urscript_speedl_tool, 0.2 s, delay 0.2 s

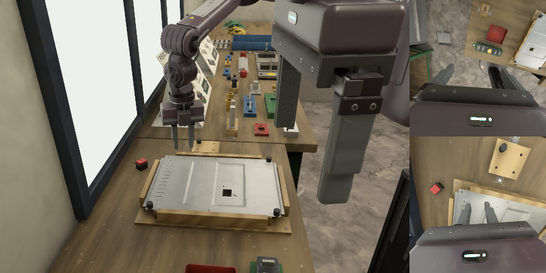R -65 450 780, -1 100 0, 98 1 22, 31. L 87 142 243, 0 100 0, -7 0 100, 110. Base. Camera 1391, 0 48 88, 100 1 0

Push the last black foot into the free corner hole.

speedl(in_tool([0.200, 0.120, 0.003, 0.00, 0.00, 0.00]), a=5) # right
rq_move(183) # right
speedl(in_tool([0.000, 0.002, 0.000, 0.00, 0.00, 0.00]), a=5) # left
rq_move(0) # left
set_base([0.000, 0.000, 0.00])
